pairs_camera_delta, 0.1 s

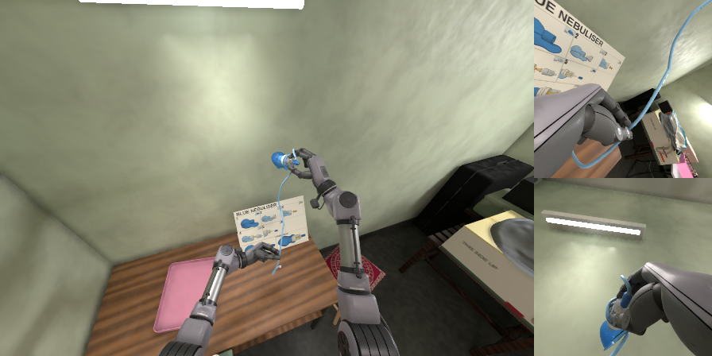R 92 -58 645, -70 -25 67, 9 -96 -25, 26, tips 15 25 125, 22 65 125, 5 68 126, -12 43 56, -28 40 51. L 44 330 761, 97 22 -13, -21 37 -91, 0, tips 14 -37 126, 21 -53 126, 5 -51 127, -12 -43 56, -28 -40 51. Base. Head 6 40. Camera 1028, 0 -77 -64

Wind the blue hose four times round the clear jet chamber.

R: position x=-23 y=+28 z=-30 rotation rx=+0.5 ry=-9.5 rz=-3.6 grip=-15 thumb thumb_x=+4 thumb_y=+37 thumb_z=-14 index index_x=-1 index_y=-17 index_z=-6 middle middle_x=+0 middle_y=-19 middle_z=-8 ring ring_x=+0 ring_y=+0 ring_z=+0 little little_x=+0 little_y=+0 little_z=+1 | L: position x=+20 y=+24 z=-4 rotation rx=+2.6 ry=-0.9 rz=-1.1 grip=-1 thumb thumb_x=+2 thumb_y=-18 thumb_z=-6 index index_x=-1 index_y=+8 index_z=-3 middle middle_x=+0 middle_y=+8 middle_z=-4 ring ring_x=+0 ring_y=+1 ring_z=+0 little little_x=+0 little_y=+1 little_z=+1 | base forward=+0 left=+0 turn_left=+0.0 | head pan=-0.1 tilt=+0.0
